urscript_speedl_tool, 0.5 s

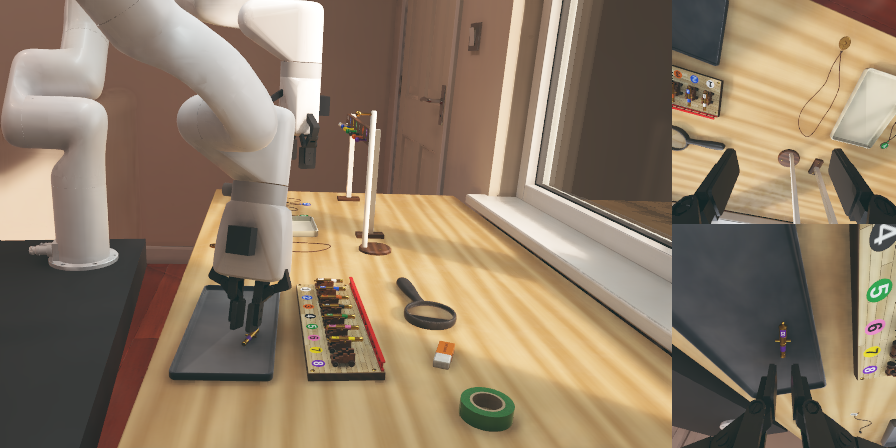R -106 337 727, -7 97 -25, 97 0 -26, 15. L -64 181 1099, 0 100 0, -42 0 91, 89. Camera 392, 1 27 96, 100 -5 0

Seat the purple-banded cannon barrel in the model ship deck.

speedl(in_tool([0.011, -0.002, 0.037, 0.00, 0.00, 0.02]), a=5) # right
rq_move(212) # right
speedl(in_tool([0.000, 0.000, 0.000, 0.00, 0.00, 0.00]), a=5) # left
rq_move(0) # left
